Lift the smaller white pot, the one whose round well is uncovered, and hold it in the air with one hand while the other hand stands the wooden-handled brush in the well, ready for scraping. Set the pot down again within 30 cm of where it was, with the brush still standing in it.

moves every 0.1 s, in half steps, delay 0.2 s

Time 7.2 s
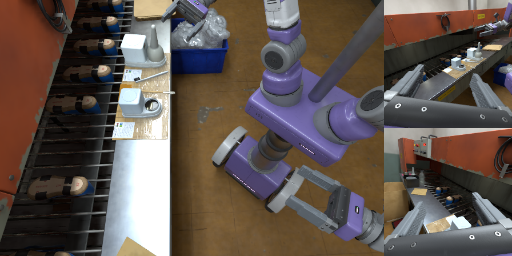C561 R486622416446507416419467549094e549560428 L559623287419507558557535575094e644567293

hold
R491510500501504498500 L491508513498500495500
R477522502500512496500 L477518533498500486500
R461538503500518491500 L460530556497500476500
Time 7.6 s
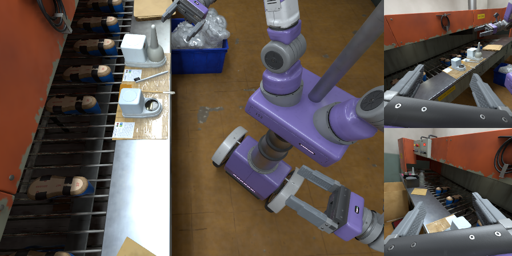C561 R485622416445507417420468550094e549560428 L559623288419508558557534575094e644567293

R449550503499524488500 L450540573496500469500
R444554505498528486500 L444546579493500465500
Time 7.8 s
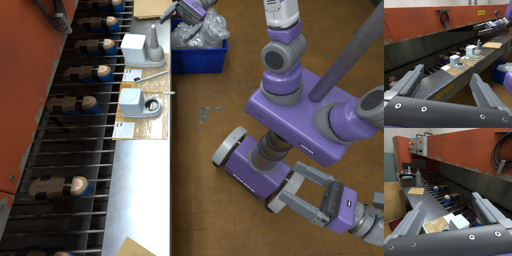C561 R482626416440509421422470555094e547561429 L555626294420515558560530574094e643565295

R444554505498528486500 L444548579494500463500
R448554505499528484500 L444548579494500463500
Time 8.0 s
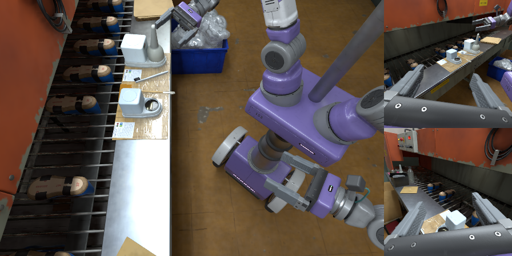C561 R475632416433512427427474563094e545563430 L549631302423527558563524573094e640564297

R451552504499526484500 L443546581493498465500
R453552503500526482500 L443546581491498469500
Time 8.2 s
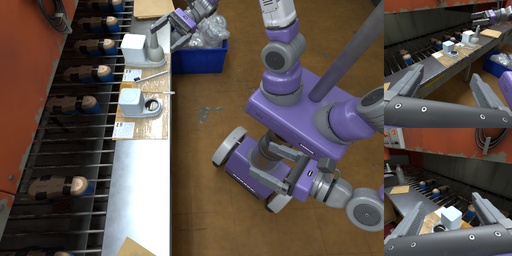C561 R470638417427515434432479570094e543564431 L543636311427538557566516573094e636563299

R455552504498526481500 L444546579491498469500
R459550506499524479500 L442546576490496470500
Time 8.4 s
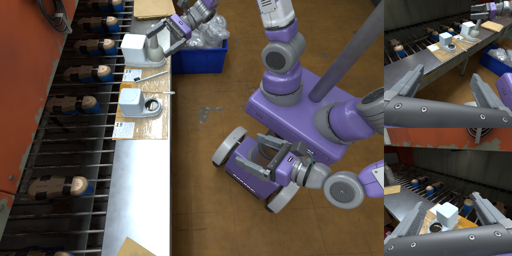C561 R465643417422520441438483576094e540566431 L536641320432548556567511573094e630563300

R462548505499522479500 L440544575489494472500
R464546504500522478500 L442544576490494475500
